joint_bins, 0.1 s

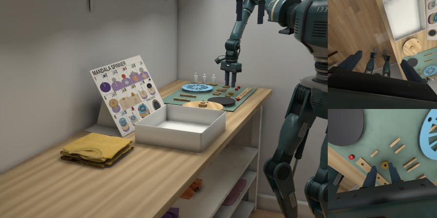R joints 39 112 -97 124 -111 35 14, 151 -486 71, 1 -1 -100, 12 -99 1, 34. L joints 128 10 -110 62 -51 97 -132, 507 51 477, 0 0 -100, 0 -100 0, 110. Torso joints 447. Base. Camera 1766 1499 668, -50 -82 -28, -86 52 0

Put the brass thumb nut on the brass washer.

128 129 127 128 128 127 127 78 128 128 128 128 128 128 128 255 128 128 128 128
